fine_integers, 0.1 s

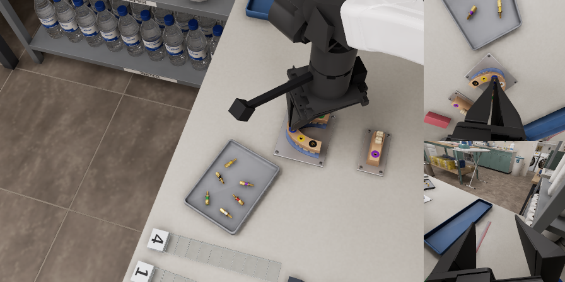R 282 -325 123, 93 28 -25, 35 -88 32, 75. L 385 56 46, 0 1 -100, 41 -91 -1, 5. Camera 390 449 747, 15 -44 -88, -99 -14 -9
28179,-32476,12309,23462,7624,19091,7500,38454,5580,4647,-30621,-6540,-96,452

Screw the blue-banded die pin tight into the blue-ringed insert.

28175,-32473,12298,23462,7620,19090,7500,38567,5542,4858,-30550,-7038,-134,1952
